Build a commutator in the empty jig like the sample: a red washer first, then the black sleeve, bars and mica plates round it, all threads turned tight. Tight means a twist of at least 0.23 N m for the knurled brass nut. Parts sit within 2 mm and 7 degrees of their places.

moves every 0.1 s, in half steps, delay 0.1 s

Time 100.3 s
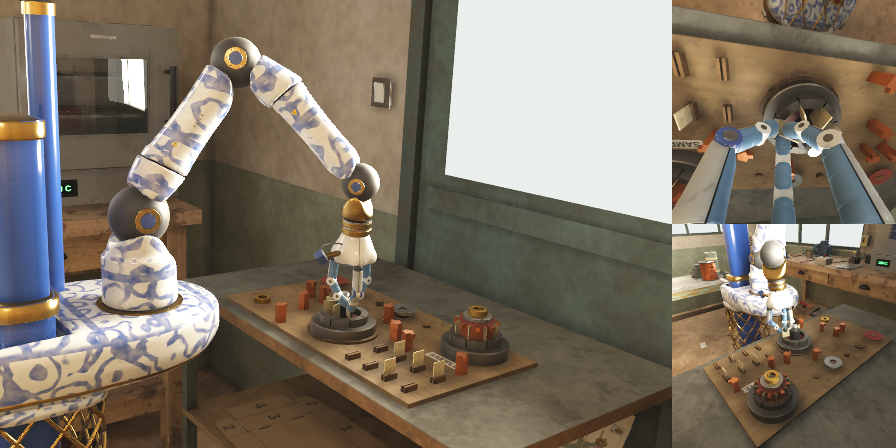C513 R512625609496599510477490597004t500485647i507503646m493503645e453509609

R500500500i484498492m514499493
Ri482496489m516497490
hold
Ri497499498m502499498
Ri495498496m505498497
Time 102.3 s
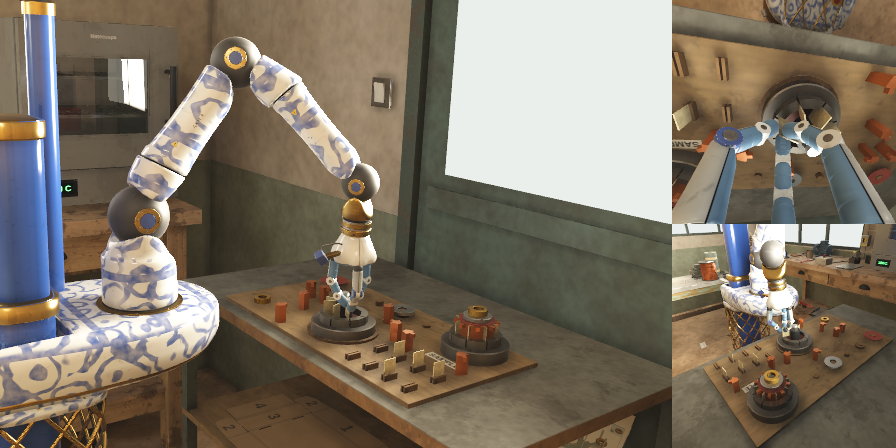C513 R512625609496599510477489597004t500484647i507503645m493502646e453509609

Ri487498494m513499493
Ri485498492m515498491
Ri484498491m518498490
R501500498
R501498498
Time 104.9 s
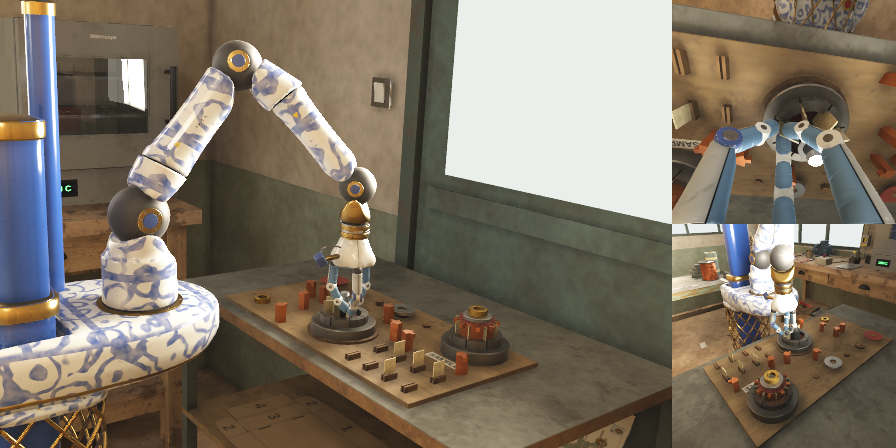C513 R512628610499600501476498597004t500484647i507503645m494503646e453510614

hold
Ri508505499m492505499
Ri507504501m496502501
Ri507505503m500500501
Ri507505505m502499501
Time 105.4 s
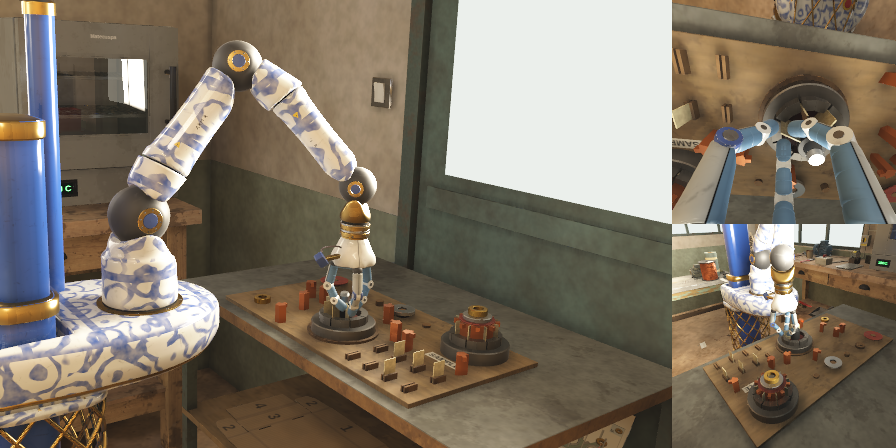C513 R512628610499600501476498597016t500484647i514507644m485508646e453510614

Rt500500499i503503504
Ri501502504
Ri500502503
Ri500502502
Ri501502501
Ri502502499
Ri504502498
Ri507503499
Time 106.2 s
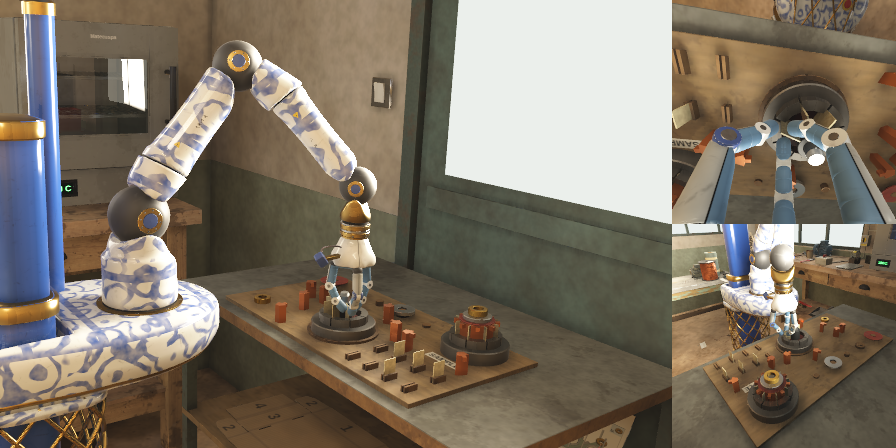C513 R512628610499600501476498597013t500484646i511506645m487507646e453510614

R498498499t500496500i506503501m496503500
R498482499500502500500i507505503
R501462498500506500500
R507442492500518500500m498501501
R514436482500532500500i500500501
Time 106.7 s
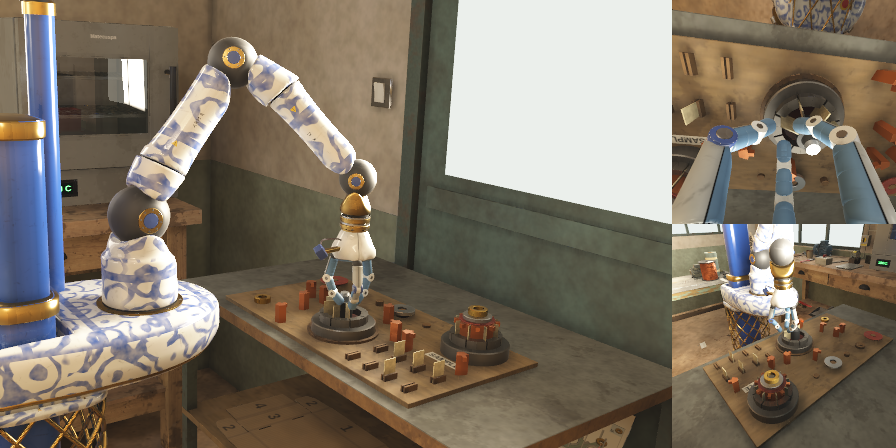C513 R513621610499600501482498598024t500481646i519511647m483510646e450508612

R530454462498546499500i499499500
R543482446498558499500
R554516433498570499500e551534514
R562538425498582499500
R564552424497584501500
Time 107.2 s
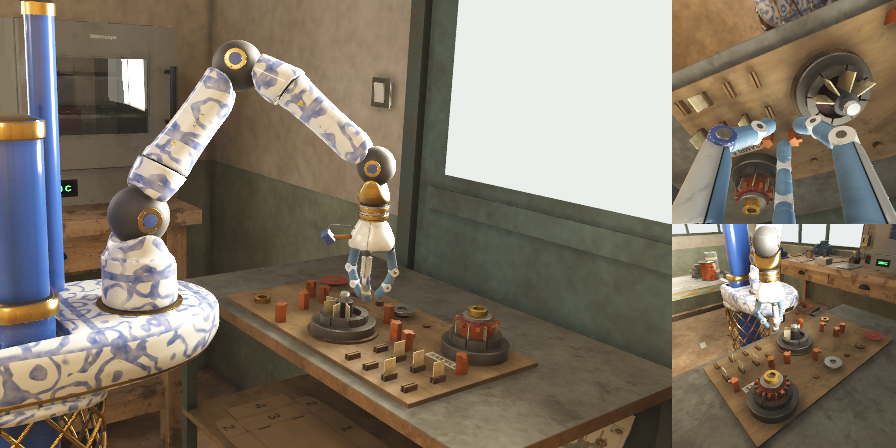C513 R524619595500600500538500592024t500481646i518510647m483510647e458513613

R559556427498578499500
R547558441498560499500
R534558458500540500500
R517548479501518498500
R505536493499506497500
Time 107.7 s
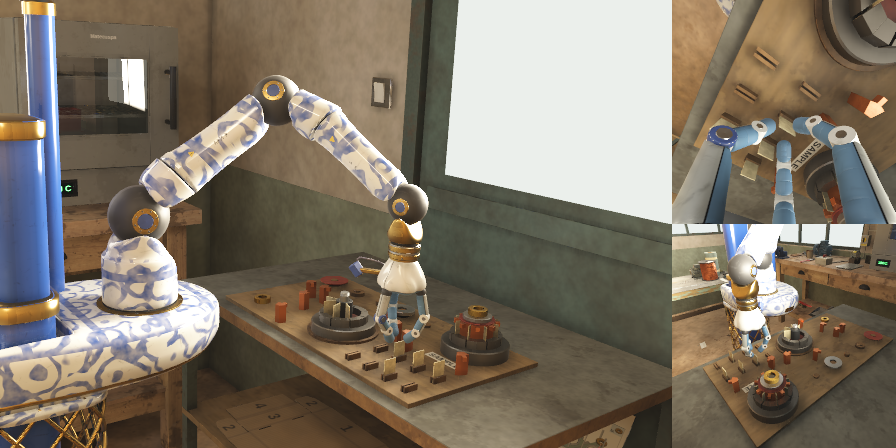C513 R535634582499600500576501565024t500481646i518510647m483510647e474527612

R500518500
R499506502
hold
hold
R497498501502504501500i498499499m502499499
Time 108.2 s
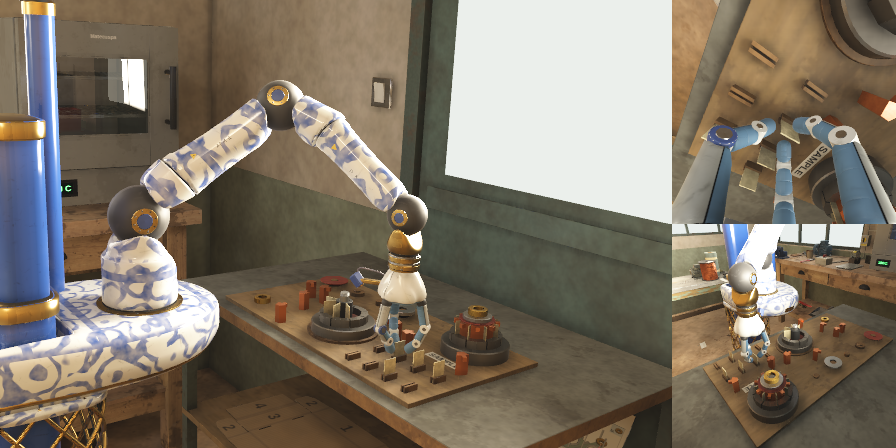C513 R535636582499600499577501564024t500481646i518510647m483510647e474528612

R497496503502510501500i499499500m501500500
hold
hold
hold
Rt500504501i492496500m508495500
Rt500504500i489494498m511494498
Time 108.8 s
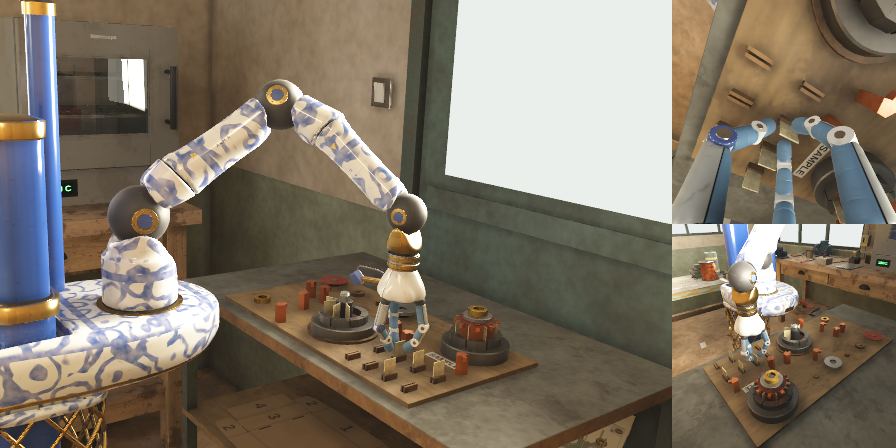C513 R535635582499600500579501561020t500481647i516509647m485509647e474528612

Ri488494497m511493497
hold
Ri494497497m506497497
Ri491496496m509497496
Ri489496494m512496494
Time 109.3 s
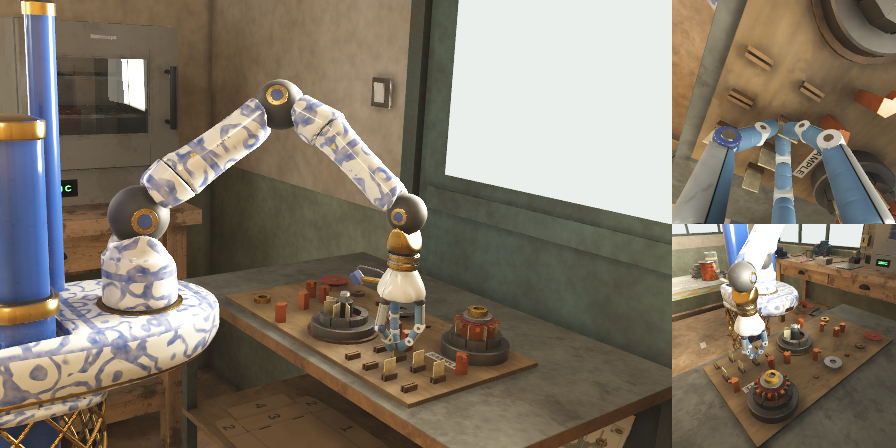C513 R535635582499600500579501561005t500484646i507503645m493503645e474528612

Ri486496493m514496493
Rt500502500i484496491m516496491
Rt500503500i482497490m518497490
hold
hold
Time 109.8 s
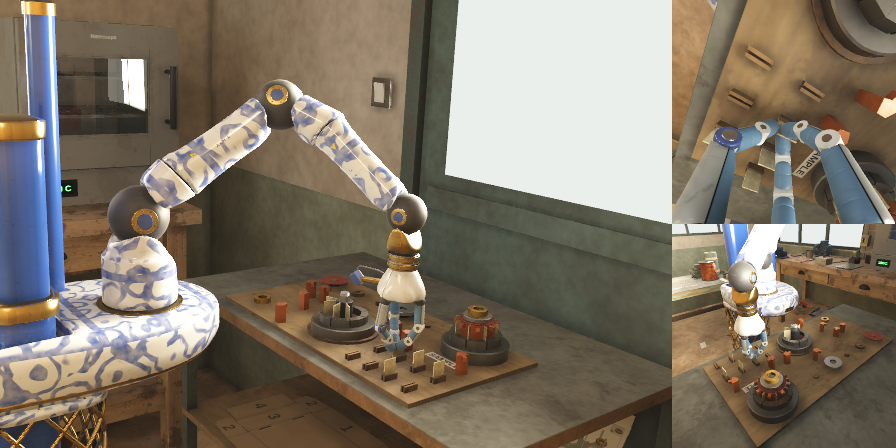C513 R535635582499600500579501561003t500484647i506502645m494502645e474528612

R500480500500502500500e491492507
R497458503501506498500e481482510
R487444521501520498500
R476442540501538498500
R464446563501562498500
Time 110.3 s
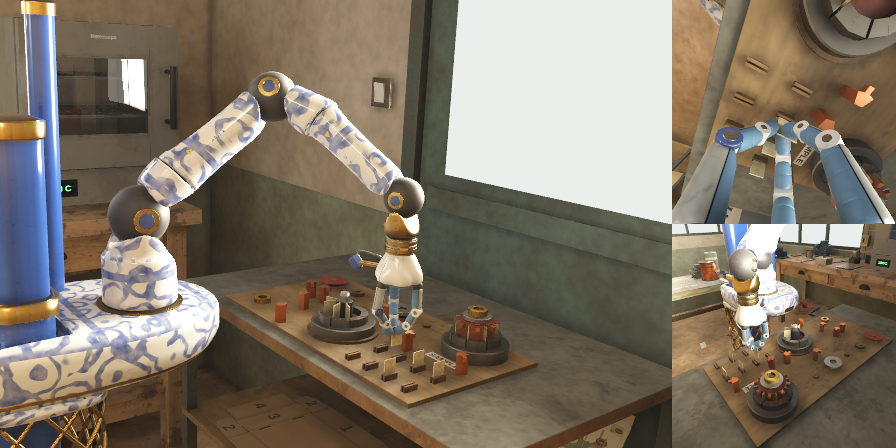C513 R532625586501600500588499548003t500484647i506502645m494502645e467522616

R457450577503582499500
R453456580503592499500e429478560
R455462575501594498500e428488562
R459464572499596497500e428494562
R459464572499596497500e430502563
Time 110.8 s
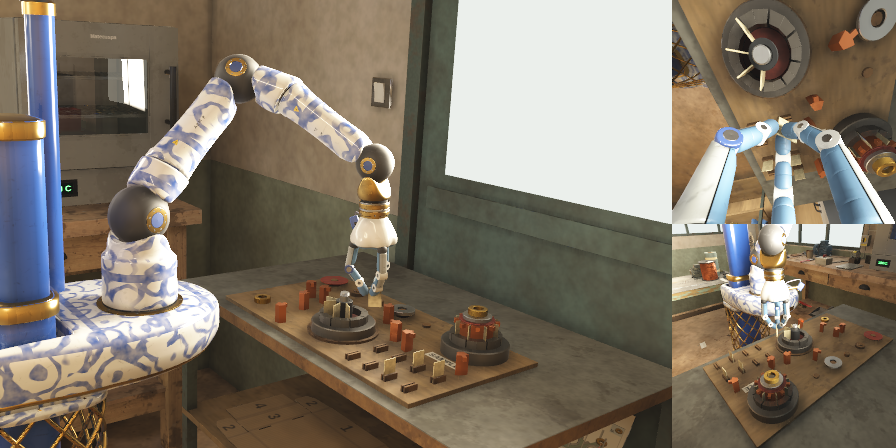C513 R522615604504600499597496478003t500484647i506502645m494502645e452517628

R458468574499596497500e431512565
R457476577498594499500e433524566
R456494579496588499500e439536566
R460516574496580499500e451544564
R471546553498562499500e476550555
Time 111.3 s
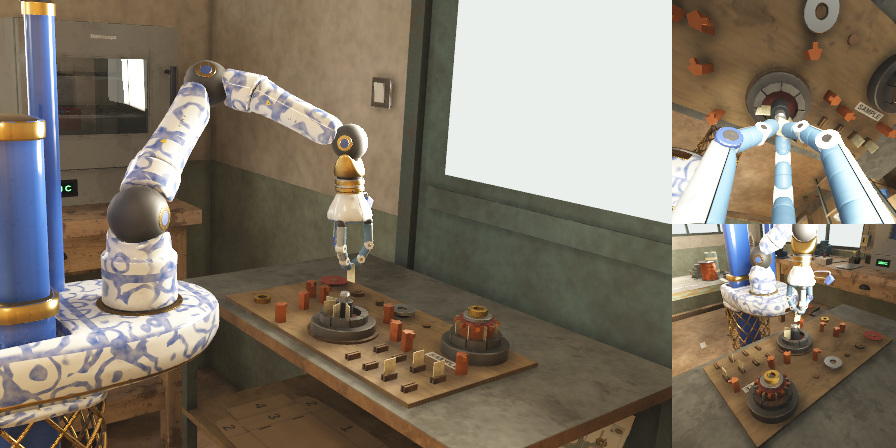C513 R510610626504600492543491410003t500484647i506502645m494502645e431523649

R484570530499544502500
R495566513499524502500
R499548504500510500500
R498524499
hold
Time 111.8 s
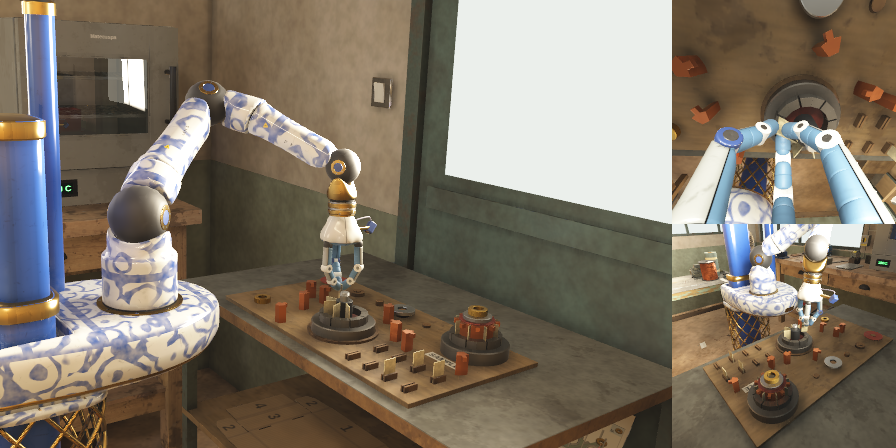C513 R507623630502600490522490403003t500484647i506502645m494502645e432532655

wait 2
R500500500
R499504497
R500506496498498499500
hold
R500502500
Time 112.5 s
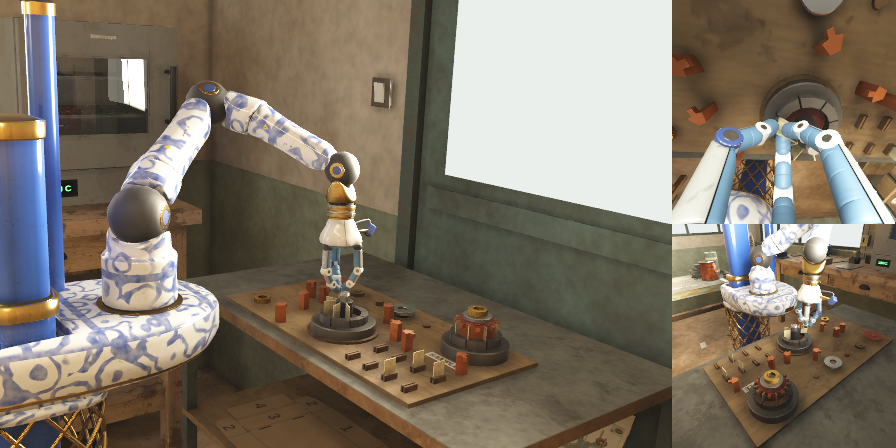C513 R507624629503599490523490403003t500484647i506502645m494502645e433532655

hold
hold
R500500500
R500502500
hold
R501504498502500501500
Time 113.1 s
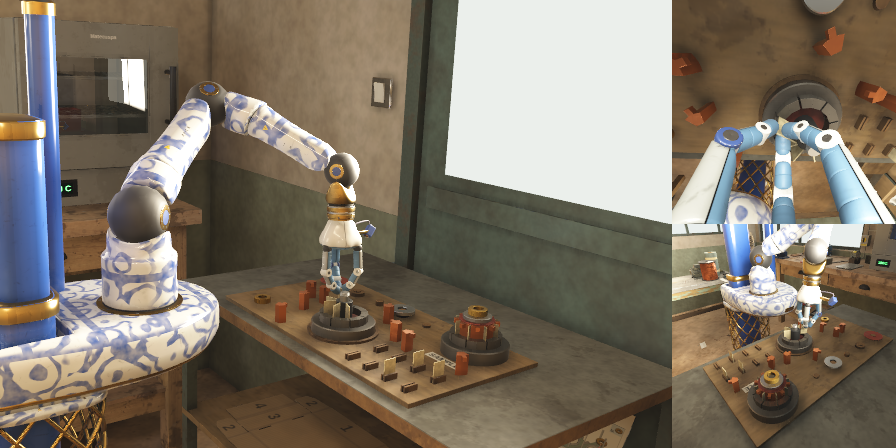C513 R507625630503599490523490403003t500484647i506502645m494502645e433532655

R502506494506500500500
R503508493510500502500
R502508494510500502500
R500510494510500502500
R500508494507500503500
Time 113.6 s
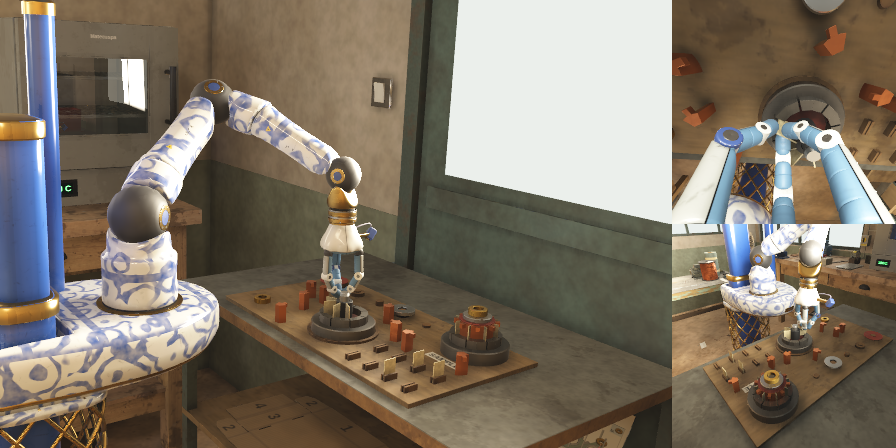C513 R508627629502600496524496403003t500484647i506502645m494502645e436530653

hold
hold
hold
hold
Rt500500499i508505500m492505500
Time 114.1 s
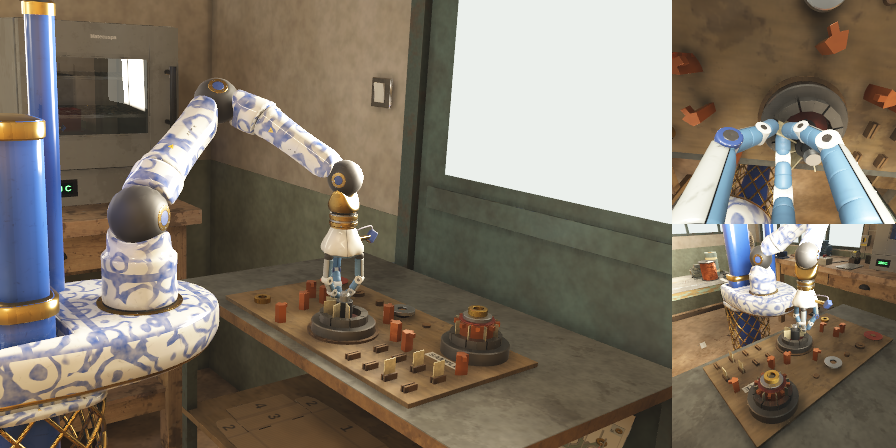C513 R508628628501600499524499403003t500484647i506502645m494502645e438530652

Rt500501498
Rt500501497i508504499m492504499
Rt500500499i507503500m493503500
Rt500499501i501501501m494503502
R500500500i499500501m495503504
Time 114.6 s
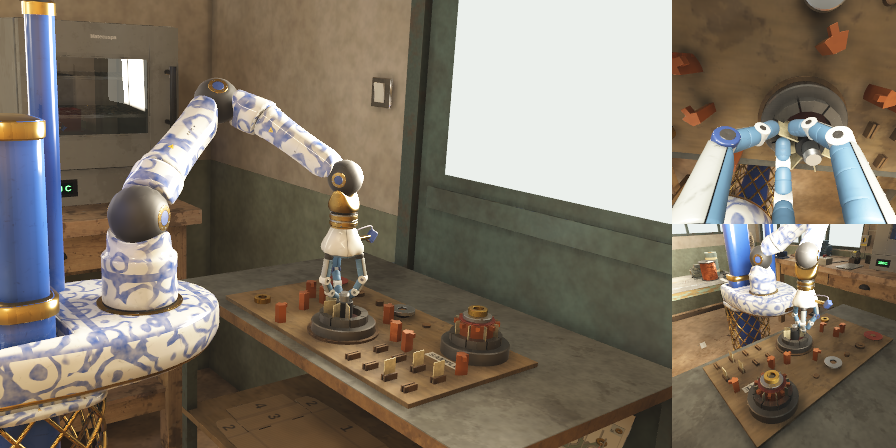C513 R508628628501600499524499403015t500485645i515507645m487506644e438530652

Rt500500501i497499501m498502504
Rm500501503
Rm501501503
hold
Rm500502501
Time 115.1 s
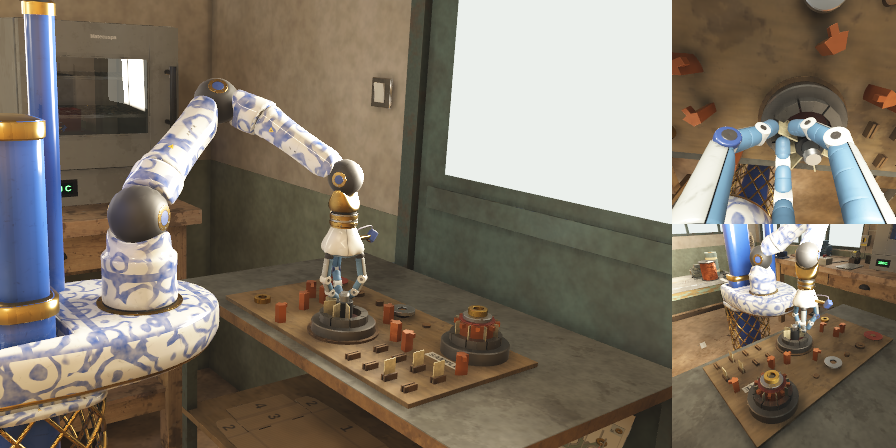C513 R508627628500600499523499403013t500485646i513506646m488506647e438530652

Rm499502499
Rm496503498
Rm492505499
Rm492504499
Rm491503500
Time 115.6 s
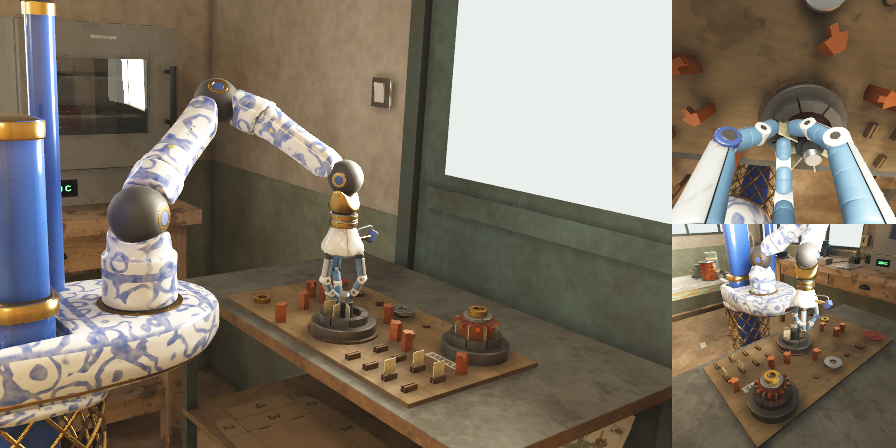C513 R508627628500600499523499403014t500485646i513506646m487507644e438530652

R498494499t500495500i505504501m495504503
R499478497500502500500m496504505
R502456494500506500500m497504505
R509432488500514500500t500499500m499501501e487482489
R518424475500522500500m501499499e499484487
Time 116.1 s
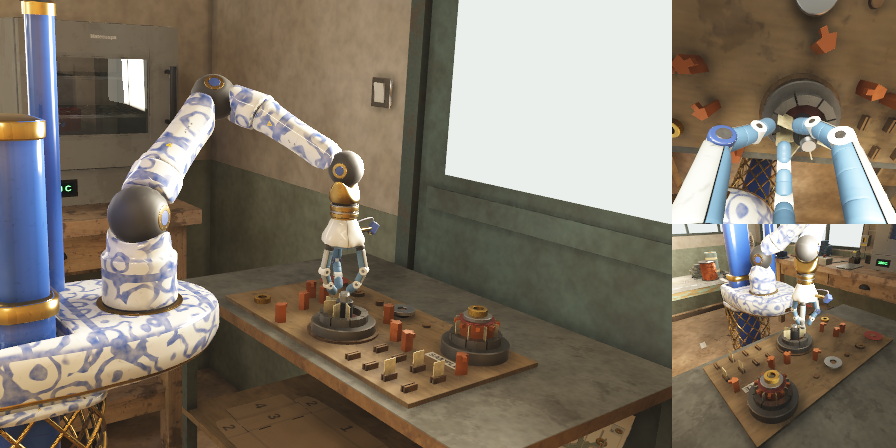C513 R508619627501600499519499402025t500480647i517510647m481511648e436527650

R532438452500530500500e523492485
R549462431500540500500e552506482
R562492415500550500500e577522479
R568514404500558500500e594536475
R568532400500562500500e600546471
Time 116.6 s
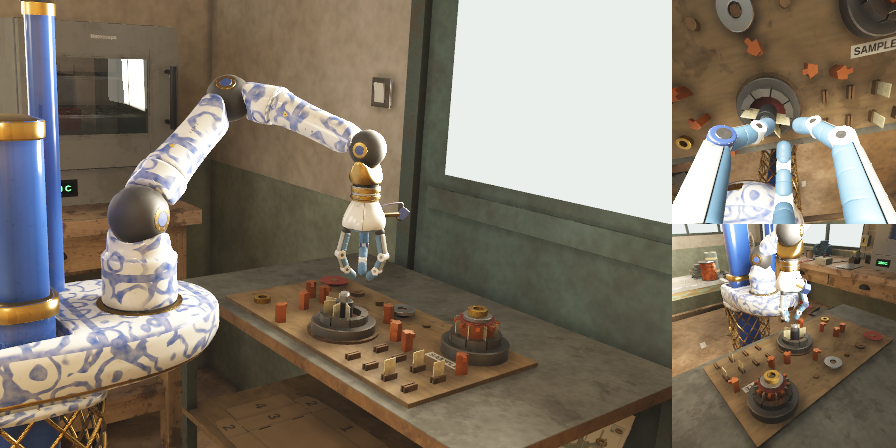C513 R521611609500600499479499402025t500480647i518510647m482510647e451530645

R567542402500562500500e598552464
R568546404501562498500e595556456
R567546406501558498500e590556447
R565546407501552498500e582556440
R559548416499544497500
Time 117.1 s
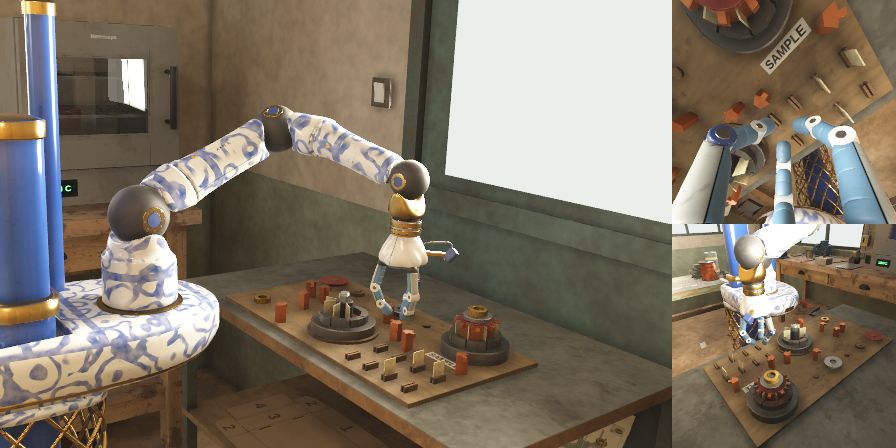C513 R539623583499600500432499427024t500480647i518510647m482510647e476545632

R545552434499532497500
R530550458501520498500
R516544481
R506532496499502497500
R499516502
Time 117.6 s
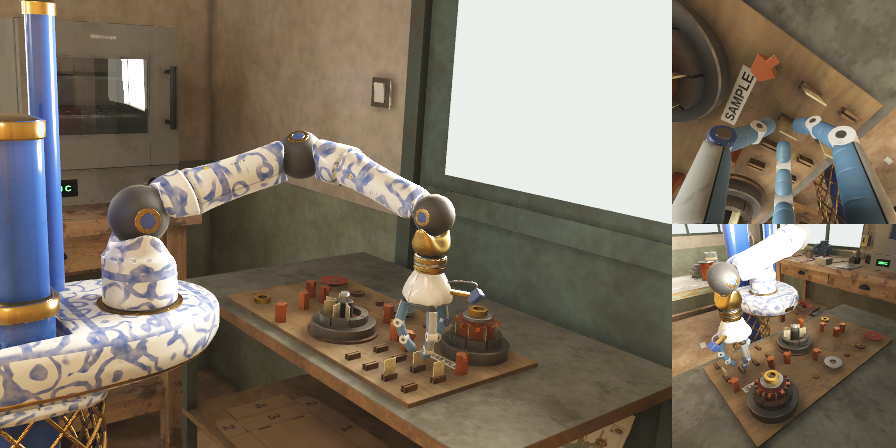C513 R546634573499600500421499439025t500480647i518510647m482510647e484553623

hold
hold
hold
Rt500505500i490494499m510494499
hold
Ri489494498m511494498
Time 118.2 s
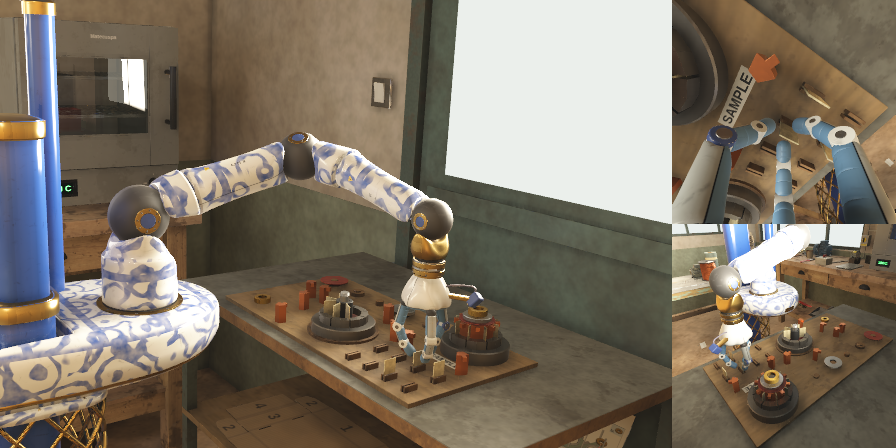C513 R546635573500600499421499439021t500481647i516509647m484509647e484554624

Ri492496497m508496497
hold
Ri493497497m508497497
Ri490496495m511496495
Ri487495494m513496494
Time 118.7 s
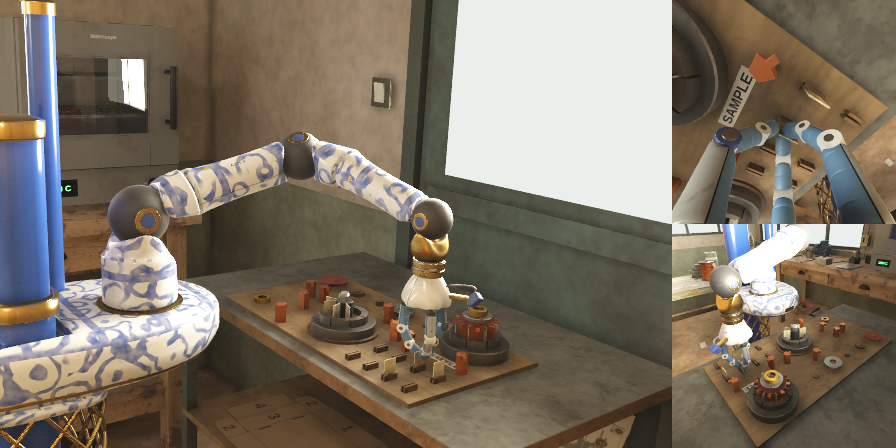C513 R546635573500600499421499439004t500485647i507503646m493503645e484554624

Ri484496492m515496492
Ri482497490m517497491
Ri481498488m519498489
hold
R500496500
R500480500
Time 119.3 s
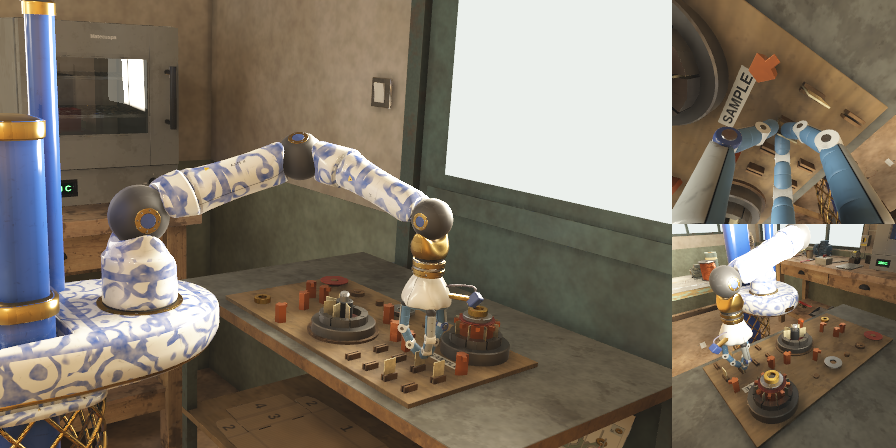C513 R546635573500600499421499439003t500484647i506501645m494501645e484554624

R499460504
R487452521499498502500e482478519
R476452544499494502500e468474537
R462458575497488503500e451470560
R448462600497482503500e433466572
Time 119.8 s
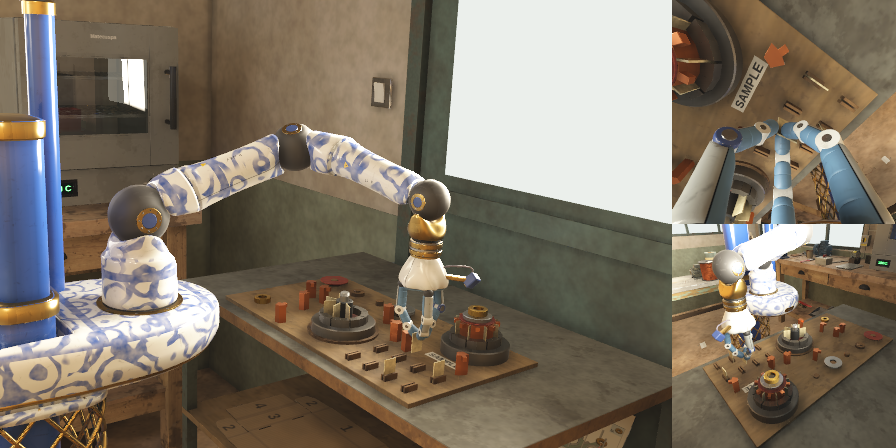C513 R542625580499600499422499437003t500484647i506501645m494501645e477547631

R439464611496478505500e420468576
R438466613495476507500e416472570
R437466615495474507500e415474563
R437470615495474507500e411478557
R439478611496478505500e416486551
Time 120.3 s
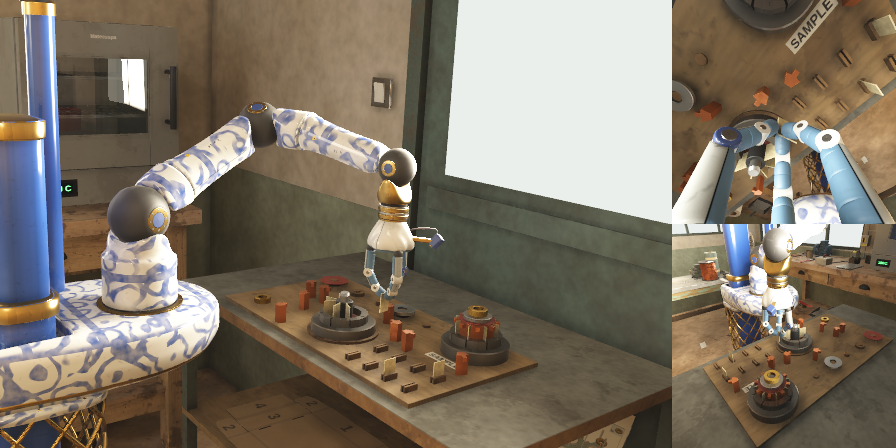C513 R527616609497600494438493422003t500484647i506501645m494501645e454539649

R447492602499482504500e426496542
R462518573499488504500
R477540542499494504500
R491546518
R497540507
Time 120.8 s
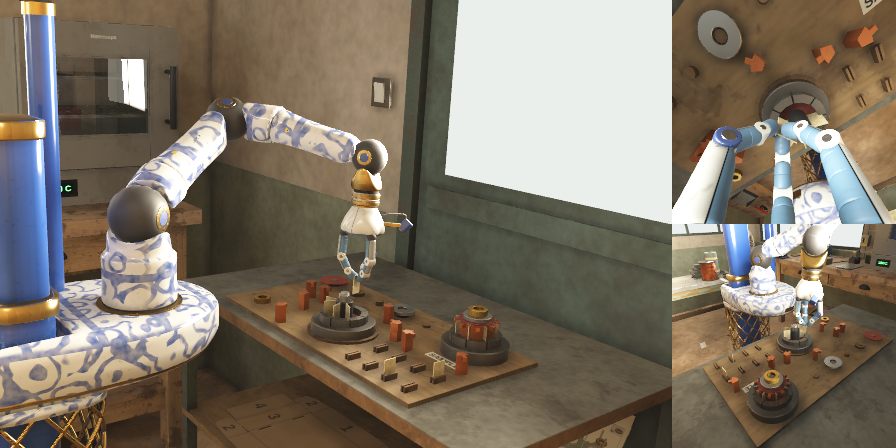C513 R516619628495599491447490416003t500484647i506501645m494501645e443541657

R500524500
hold
hold
hold
R498500499
R497502497
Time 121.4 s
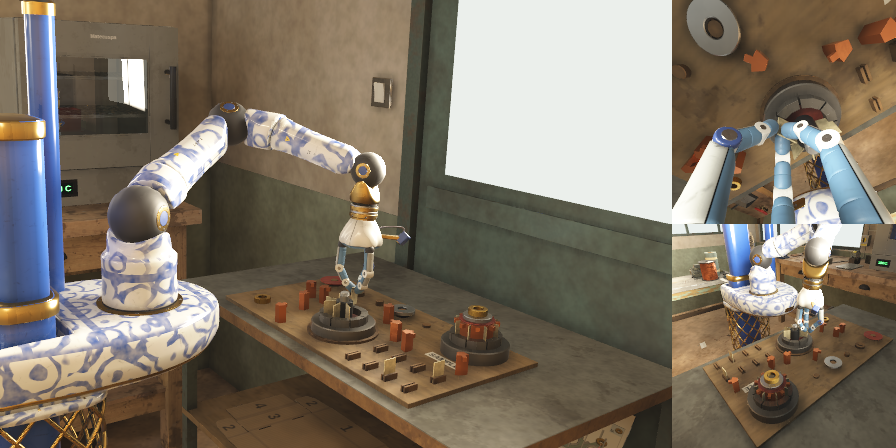C513 R516623628495600491447490416003t500484647i506501645m494501645e444542657

R497504497497498501500
hold
R500502500
R500502500
hold
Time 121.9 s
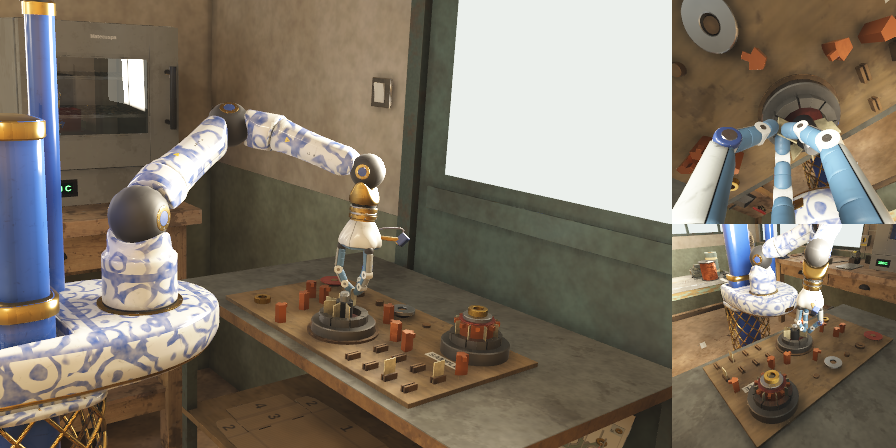C513 R516624628494599490448489415003t500484647i506501645m494501645e444543658

R500502500
hold
hold
R499504497503500499500
R498508495506500496500
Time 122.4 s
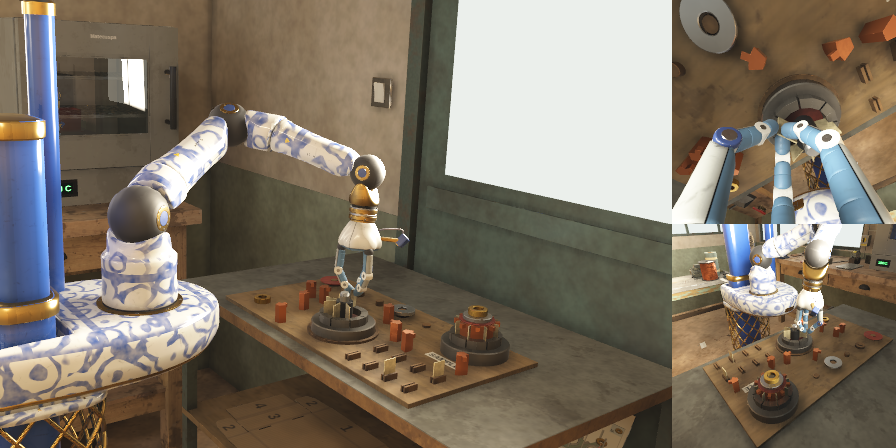C513 R516625628495599490448489415003t500484647i506501645m494501645e444543658

R500498500500500500500i497501499m503501499
Ri495502498m504502498
Rt500502499i492502497m506503497
R500500500t500501500i488501496m509502495
Ri486500494m512500494
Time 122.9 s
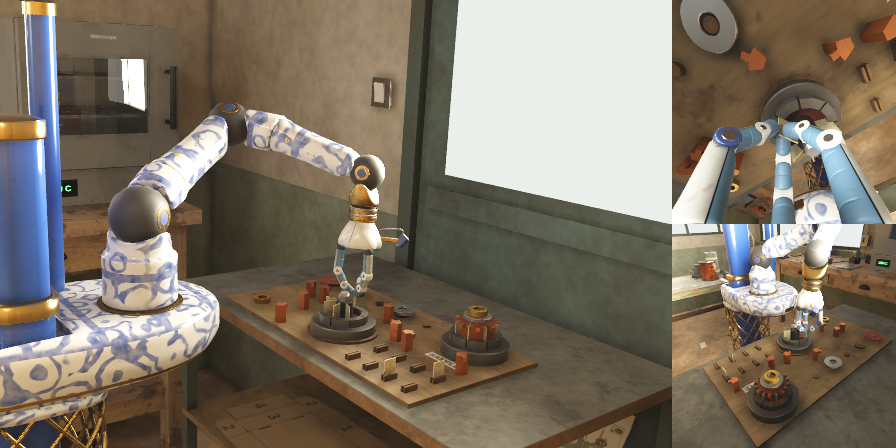C513 R515625628495599491448489415004t500485646i507504645m493504645e444543658

Rt500499500i484497492m515498492
hold
R502500501503500499500
R504500501503500497500
R504500500
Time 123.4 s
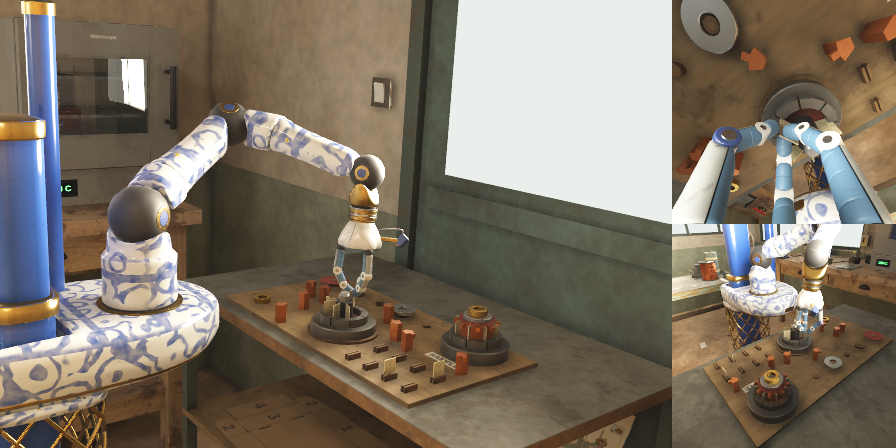C513 R516625628495600491448490415005t500485646i505504646m493504645e444542657

hold
R498500499
R496500500
R495500502
R495500502
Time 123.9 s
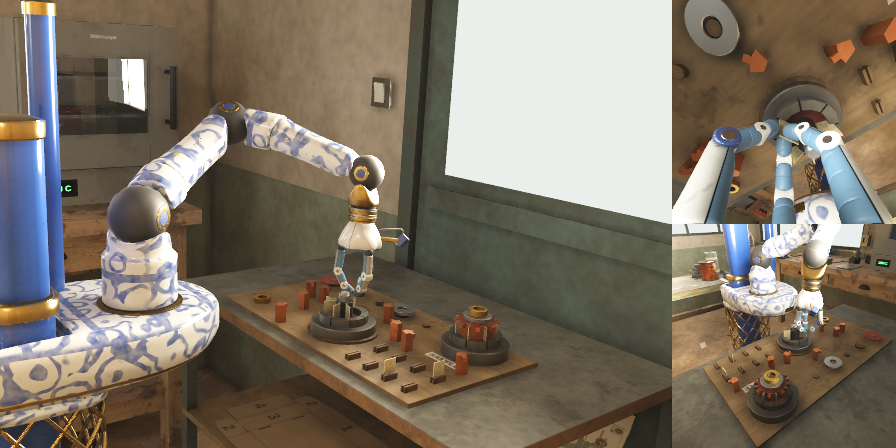C513 R516625628496600492448491415005t500484646i505504646m493504645e443542657

R500500500
R503500497
R505500498
R503500499
R500502500
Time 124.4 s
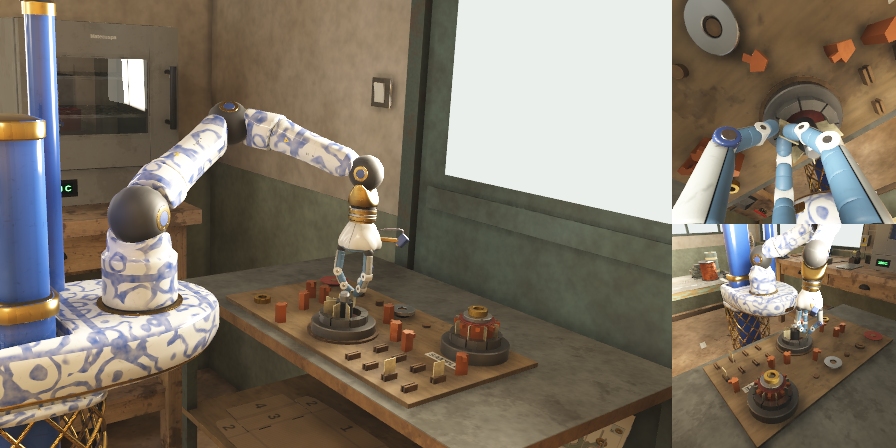C513 R516625628496600492448491415005t500484646i505504646m493504645e444542657

R498502499502500501500
R497504497505500498500
R498508495509500495500
R496510494509500495500
R496508494509502495500
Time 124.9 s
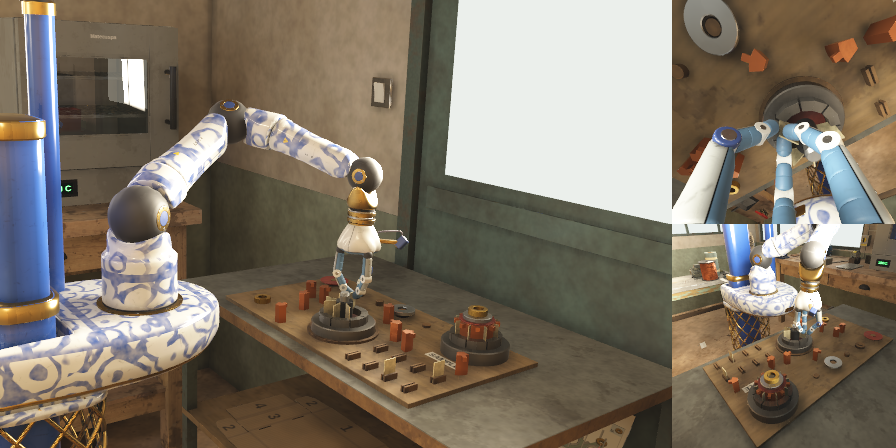C513 R516626628498600497448496415005t500484646i505504646m493504645e444540656

R498506495507500494500
R499504497503500497500
hold
hold
Ri503502500m499501500
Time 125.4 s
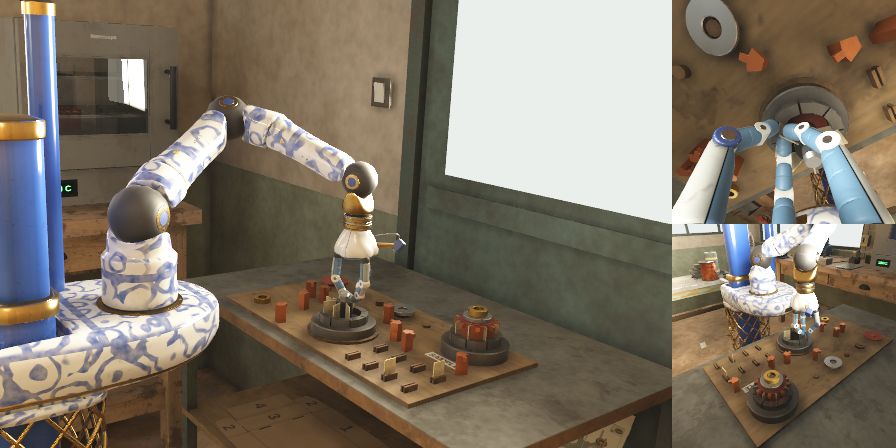C513 R515628627501600500447500415005t500484646i505504646m493504645e443539656

Ri508505499m492505499
hold
Ri508505499m492505499
Ri503502501m492504501
Ri500500502m492504504
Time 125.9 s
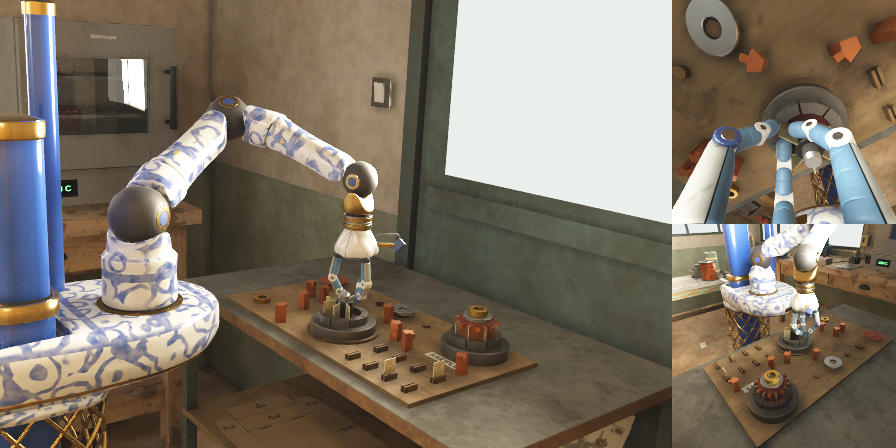C513 R515628627501600500447500415016t500485646i514509644m487508643e443539656

Ri498498501m495503504
Rm499501503
Rm502500503
Rm503500502
Rm502501502
